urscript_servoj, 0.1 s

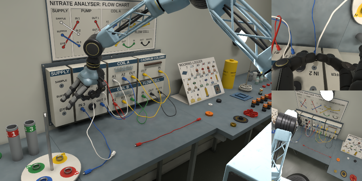R joints 6 48 31 84 -41 44 -45, 879 175 212, 27 -2 -96, 7 100 0, 0, tips 0 -14 157, 30 118 162, 0 9 160, -30 118 163. Torso joints 521. Base. Camera 13 701 652, 67 -65 -37, -68 -73 3
servoj([0.1033, 0.8343, 0.5388, 1.4715, -0.7073, 0.7622, -0.7838])
rq_move(255)
set_thumb([0.000, -0.014, 0.157])
set_index([0.030, 0.118, 0.162])
set_middle([0.000, 0.009, 0.160])
set_ring([-0.030, 0.118, 0.163])
set_torso([0.521])
set_base([0.000, 0.000, 0.0000])

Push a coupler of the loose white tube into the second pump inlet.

servoj([0.0940, 0.8983, 0.5234, 1.3914, -0.7206, 0.7609, -0.8121])
set_thumb([0.000, -0.012, 0.157])
set_middle([0.000, 0.004, 0.158])
set_ring([-0.030, 0.120, 0.161])
set_base([0.000, 0.000, -0.0003])
